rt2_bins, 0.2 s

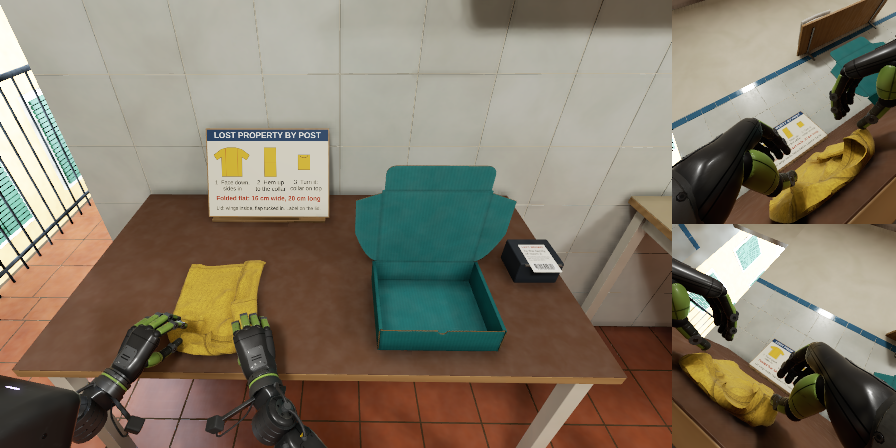R 462 -85 875, 77 35 -53, 49 22 85, 24, tips 15 27 125, 21 67 125, 4 66 125, -13 67 122, -28 69 109. L 459 59 877, 77 -35 -53, -48 21 -85, 24, tips 15 -27 125, 21 -66 125, 4 -67 125, -13 -67 121, -28 -69 109. Base. Camera -55 -309 1572, 80 2 -60, 2 -100 -1

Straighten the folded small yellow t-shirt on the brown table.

0 125 125 137 122 138 130 191 128 128 128 128 128 128 128 128 128 128 128 128 128 128 128 126 131 136 133 140 126 192 128 128 128 128 128 128 128 128 128 128 128 128 128 128 128 128 128 128
